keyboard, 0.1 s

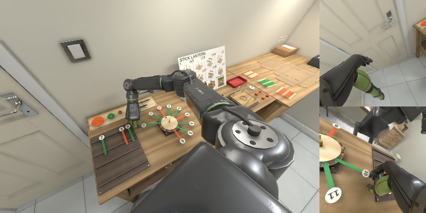R -123 577 386, 1 100 -5, 9 -5 -99, 18, tips 15 30 124, 23 64 126, 7 64 125, -10 40 67, -22 39 60. L -570 263 -174, 0 100 0, 66 0 -75, 96, tips 15 12 123, 21 -106 124, 4 -106 125, -13 -107 122, -28 -104 102. Base. Head -41 48. Camera 607, 0 74 67, 100 0 0

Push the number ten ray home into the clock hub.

R> d2
